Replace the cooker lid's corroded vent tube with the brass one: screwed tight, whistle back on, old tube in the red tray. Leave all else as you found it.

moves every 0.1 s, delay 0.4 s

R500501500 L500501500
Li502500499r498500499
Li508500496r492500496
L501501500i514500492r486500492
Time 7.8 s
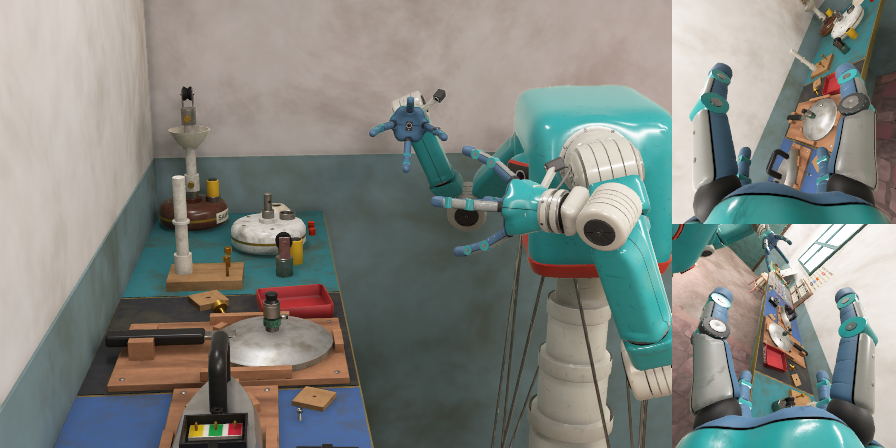C517 R536585690490509401401495510126t500427623i572500623m500572623r428500623e578642755 L544584553422508562562521576126t500573623i573500623m500427623r427500623e616643540

Li519500488r481500488
Li516500489r484500489
R501501500 Li511500492r489500492
Li506500495r494500495
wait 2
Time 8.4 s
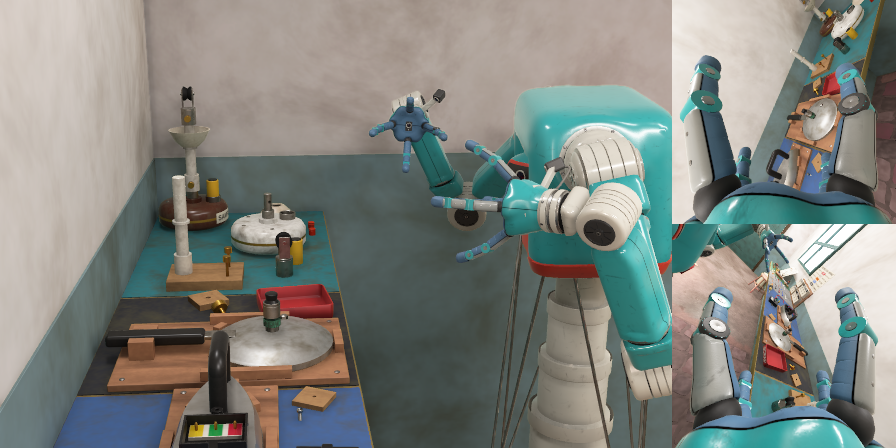C517 R536585690490509401401495510126t500427623i572500623m500572623r428500623e578642755 L544584553422508562562521576126t500573623i584500617m500427623r416500617e616643540

R501499500e500496504 L500499500i501500500r499500500
R501494500e501489511 L501494500e497494500
R501488500e503481515 L501488500e496489500
R500483500e503475515 L501483500e496483500
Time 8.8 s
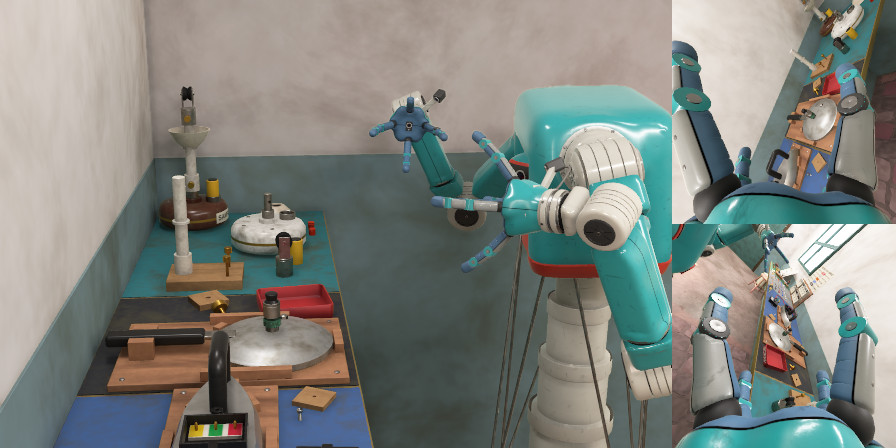C517 R536585690490509401401495510126t500427623i572500623m500572623r428500623e578642755 L544584553422508562562521576126t500573623i595500609m500427623r405500609e616643540

R500478500e502471514 L501479500e496479498
R500474500e499469514 L501474500e496476495
R501477500e500471511 L500476500e497477496
R501481500e502475507 L500480500e498480499
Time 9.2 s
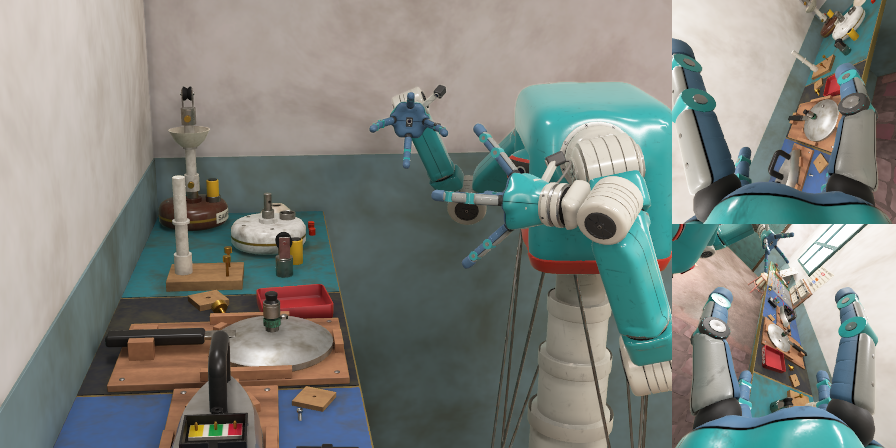C517 R536581690490509401401495510126t500427623i572500623m500572623r428500623e579637759 L544581553422508562562521576126t500573623i597500608m500427623r403500608e615640540

R500481500e502476506 L500482500e498481501
R500480500e502475506 L500481500e499480500
R500480500e502475506 L501480500e499479500
R501481500e502476505 L501480500e499479500
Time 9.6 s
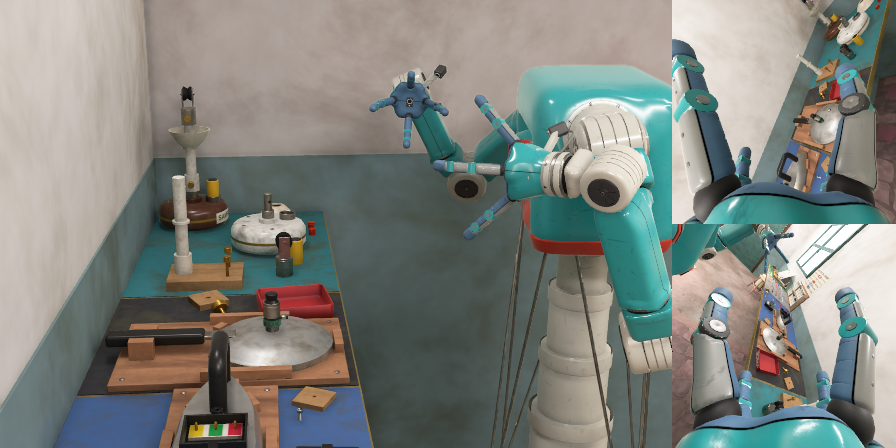C517 R536571690490509401401495510126t500427623i572500623m500572623r428500623e579625764 L544570553422508562562521576126t500573623i596500609m500427623r404500609e614631539

R501481500e502476505 L500481500e499480500
R500481500e502476505 L500481500e499480500
R500481500e501476505 L500480500e499479500
R500481501e502476505 L501481500e499480500
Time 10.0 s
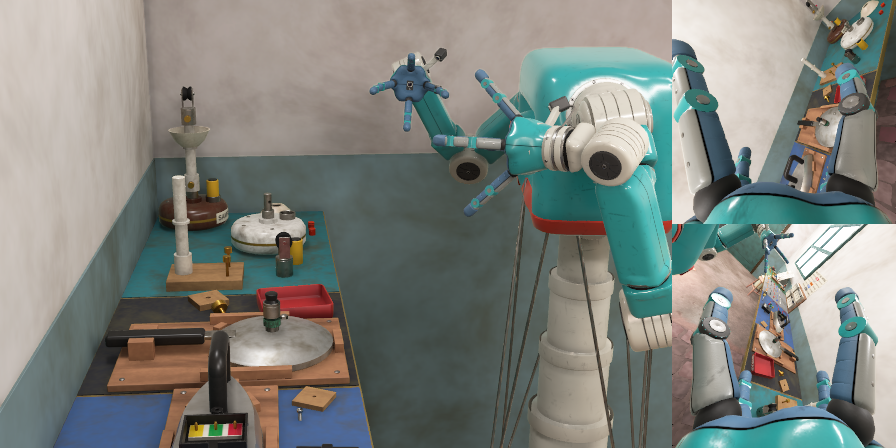C517 R536562690490509401401495510126t500427623i572500623m500572623r428500623e580614767 L544561553422508562562521576126t500573623i596500609m500427623r404500609e613622539

R501481500e501475506 L501481500e499480500
R501481500e501475506 L500481500e499480500
R500482500e502476506 L500483500e499480501
R500487500e505479505 L501487500e501483505
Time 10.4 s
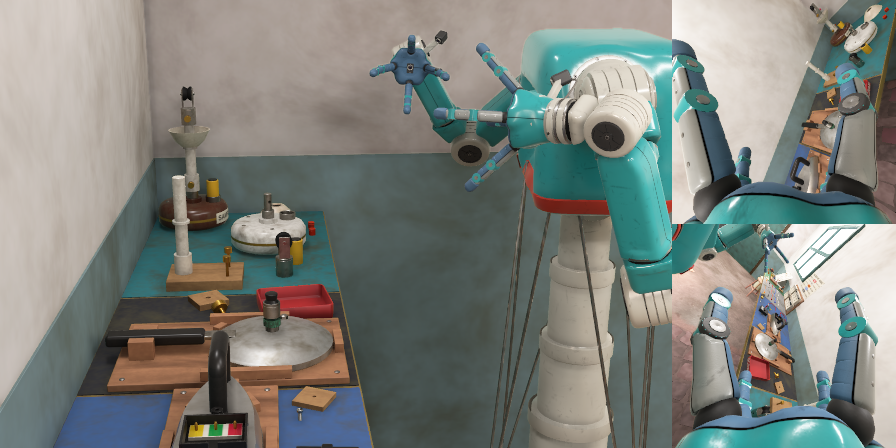C517 R536553690490509401401495510126t500427623i572500623m500572623r428500623e581603769 L544552553422508562562521576126t500573623i596500609m500427623r404500609e613613539

R500493500e505485505 L501492500e501489504
Re502493504
hold
hold
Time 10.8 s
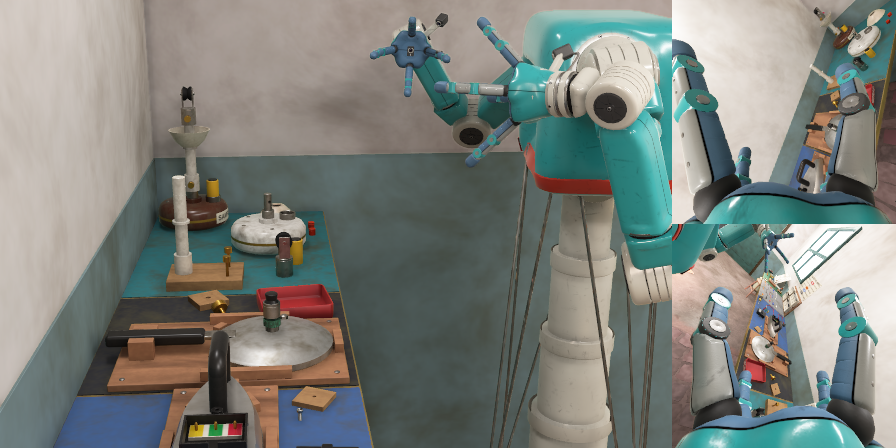C517 R536544690490509401401495510126t500427623i572500623m500572623r428500623e582593772 L544544553422508562562521576126t500573623i596500609m500427623r404500609e613604540

hold
hold
B500500501
B502500507
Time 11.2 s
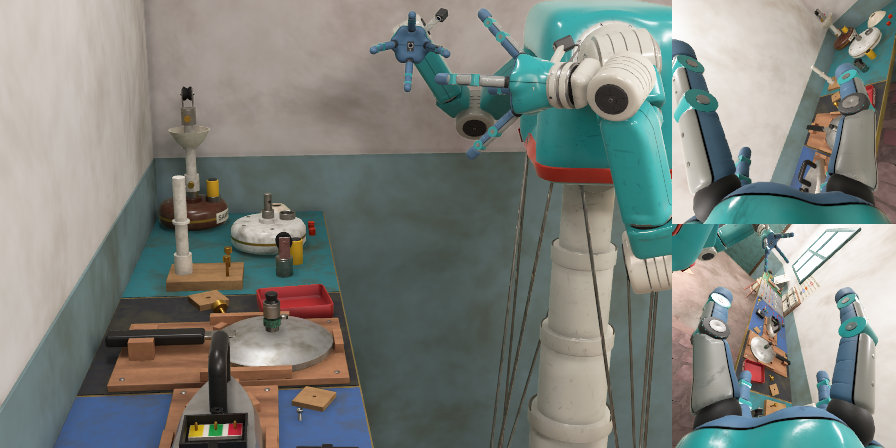C517 R536542690490509401401495510126t500427623i572500623m500572623r428500623e583589773 L544542553422508562562521576126t500573623i596500609m500427623r404500609e613602541

L500501500 B505500518
B508500530
L501501499 B511501540
B514502549
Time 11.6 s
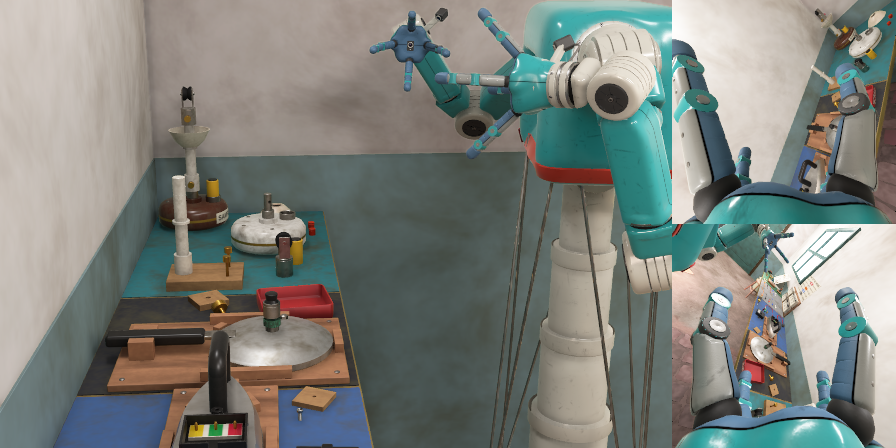C517 R536542690490509401401495510126t500427623i572500623m500572623r428500623e583589773 L544541553422508562562521576126t500573623i596500609m500427623r404500609e613602541

R499501499 B516502556
B519503562
B521504566
L500502499 B522505568
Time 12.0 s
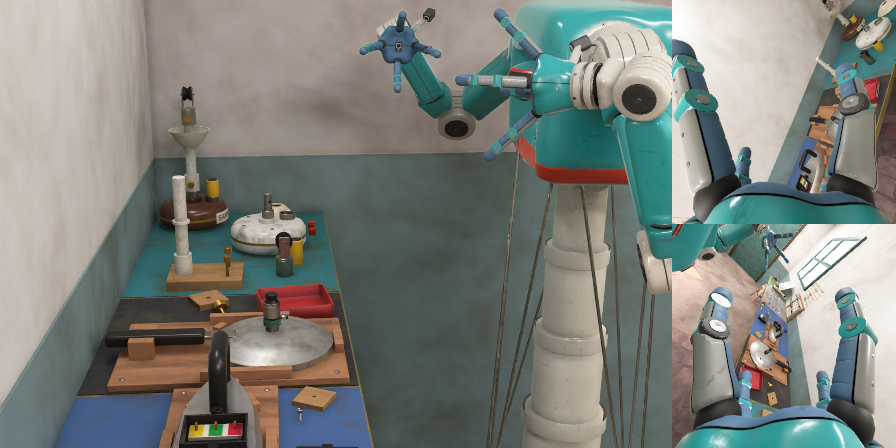C517 R529542683499509400400495500126t500427623i572500623m500572623r428500623e571589771 L550541547416508554555521581126t500573623i596500609m500427623r404500609e618602541

B522506568
B523509565
B523510560
R500501499 L499501499 B523511560
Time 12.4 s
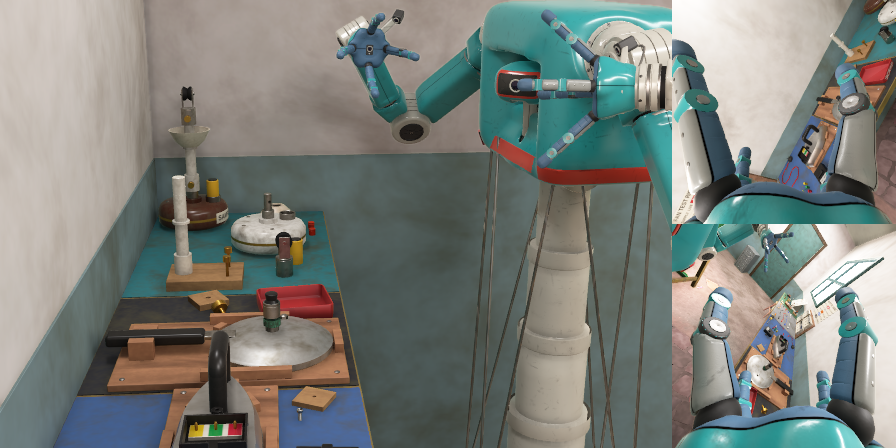C517 R517542664520509402402495480126t500427623i572500623m500572623r428500623e542589760 L566541536407508536537521591126t500573623i596500609m500427623r404500609e633602544

B523513559
B522514553
B521516548
B520517542
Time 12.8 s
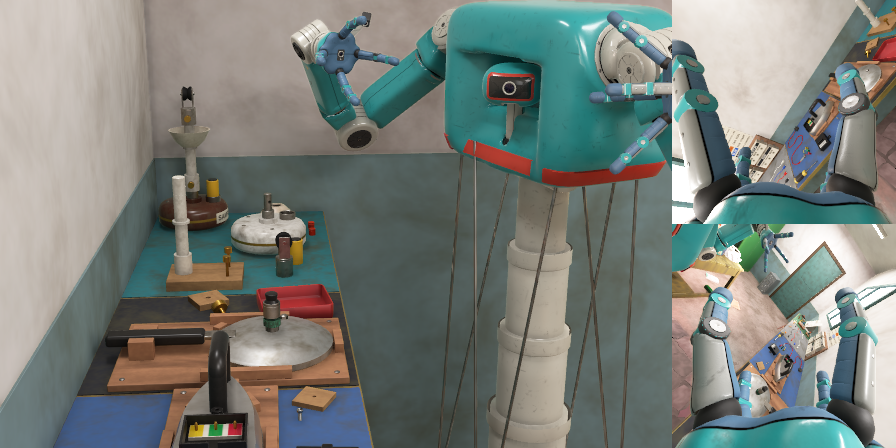C517 R508542640543509410410495456126t500427623i572500623m500572623r428500623e509589739 L587542528401508512514521597126t500573623i596500609m500427623r404500609e649602553

L500501500 B519518534
B517519526
B514519517
R500501501 B511520506
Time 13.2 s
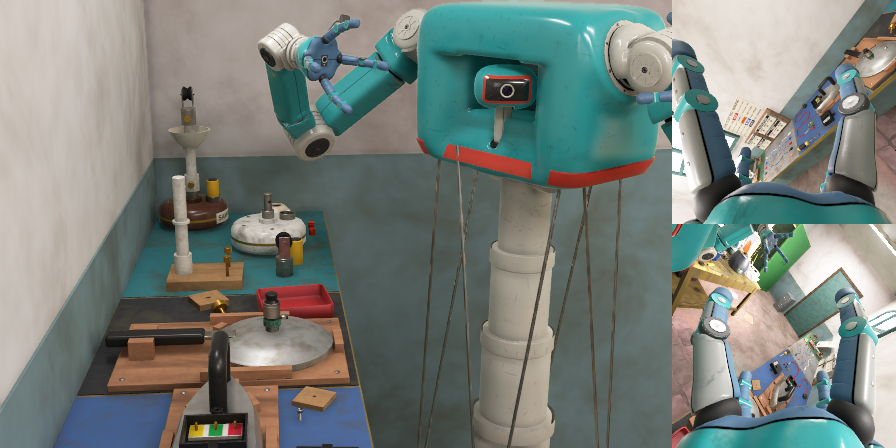C517 R504542619561509421421495438126t500427623i572500623m500572623r428500623e483589714 L605541525401508491493521598126t500573623i596500609m500427623r404500609e662602563

L500500501 B507521497
hold
hold
hold
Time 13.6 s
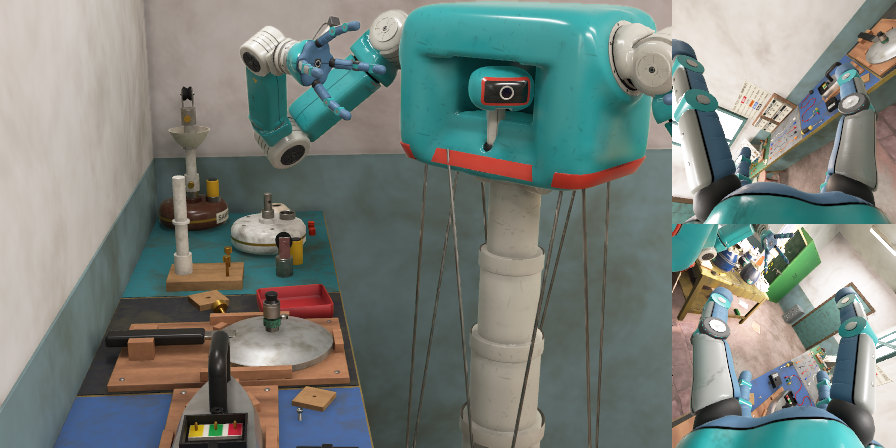C517 R503542605570509429429495429126t500427623i572500623m500572623r428500623e470589695 L615542524403508479481521596126t500573623i596500609m500427623r404500609e668602570

hold
hold
R495506502505502500500t500505500i495500500m500495500r505500500 L491501498501500498500t500495500m500505500 B500500500
R490512504510505500500t500512500i488500500m500488500r512500500 L481502495502500495500t500488500m500512500
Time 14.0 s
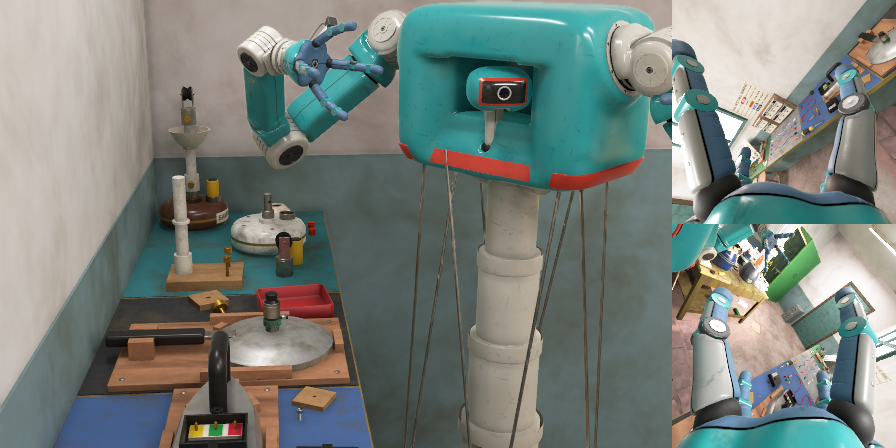C517 R502542605569509429429495430126t500427623i572500623m500572623r428500623e469589695 L613541523402508480482521596126t500573623i596500609m500427623r404500609e666602569

R488515505513507500500 L468502491503501492500t500488500m500512500
R486517505515508500500t500510499i490500499m500490499r510500499 L457503488504501490500t500490500m500511500
R484518504515508500500t500507499i490500499m500490499r510500499 L450504486504500489500t500493500m500511500
R484518505515509500500t500506500i489500500m500489500r511500500 L448505488504500488500t500495500m500511500
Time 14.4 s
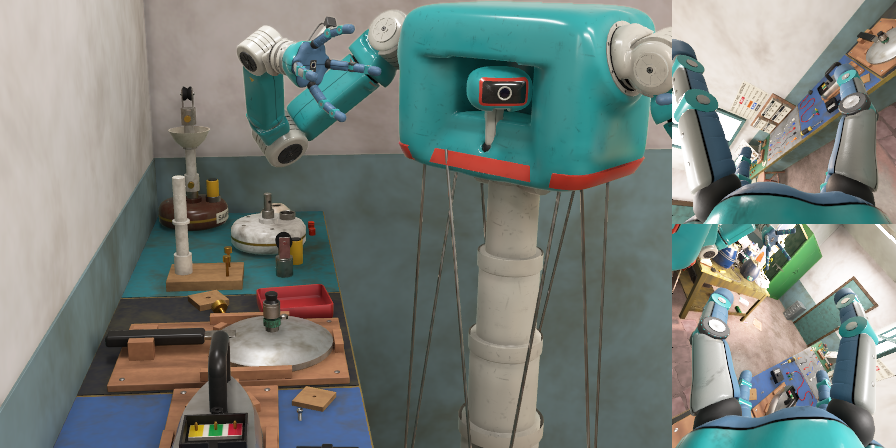C517 R501544606568513427427499432126t500430623i570500624m500570624r430500624e469588696 L610542523403510480483520596126t500570623i596500609m500430623r404500609e666601568

R485517505514509500500t500505500i488500500m500488500r512500500 L448506491505500487500t500495500m500511500
R486517505514510500500t500505500i487500500m500487500r513500500 L448508492505500487500t500495500m500511500
R485518505514510500500t500507500i488500500m500488500r512500500 L448510493505500488500t500493500m500511500e478471460
R485518505514510500500t500508500i488500500m500488500r512500500 L448511496505500488500t500492500m500512500e471472462
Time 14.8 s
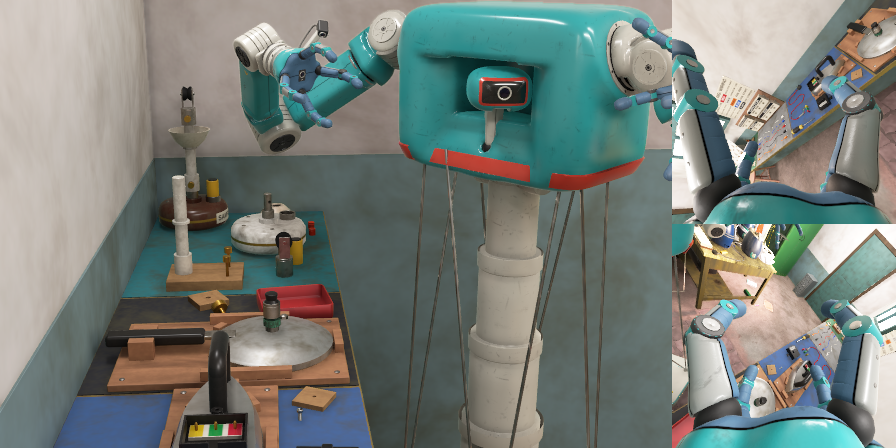C517 R494551608559529424419512442099t500443623i556500623m500556623r444500623e465583703 L591543517405526482487517598099t500557624i596500609m500444624r404500609e666594555

R485518504513511500500t500509500i489500500m500489500r511500500 L448513499505500487500t500492500m500512500e467473465
R485517505512512501500t500509500i495500500m500495500r505500500 L448516502504500487500t500492500m500505500e462475469
R485517505512512501500t500511500i495500500m500495500r505500500 L449518505504500488500t500493500m500505500e456481475
R485517505512512500500t500503500i498500500m500498500r502500500 L450519508505500488500t500489500e451483479
